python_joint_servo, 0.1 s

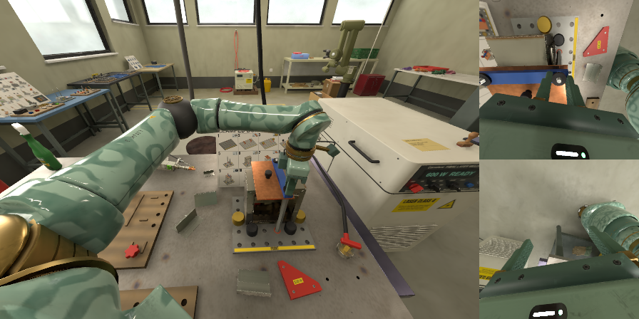R joints 49 119 -53 129 -101 84 -74, 267 -480 252, -1 0 -100, -91 42 1, 110. L joints 104 26 -93 92 -120 108 -38, 509 106 256, 0 0 -100, -93 -36 0, 27. Torso joints 311. Base. Head 33 37. Camera 150 47 611, 67 44 -60, 55 -84 0
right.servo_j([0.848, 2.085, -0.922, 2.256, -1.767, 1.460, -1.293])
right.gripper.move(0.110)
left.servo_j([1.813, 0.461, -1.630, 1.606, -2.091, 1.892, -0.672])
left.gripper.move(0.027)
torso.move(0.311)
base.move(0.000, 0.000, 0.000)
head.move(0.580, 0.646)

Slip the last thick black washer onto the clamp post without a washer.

left.servo_j([1.802, 0.465, -1.632, 1.613, -2.097, 1.881, -0.662])
left.gripper.move(0.020)
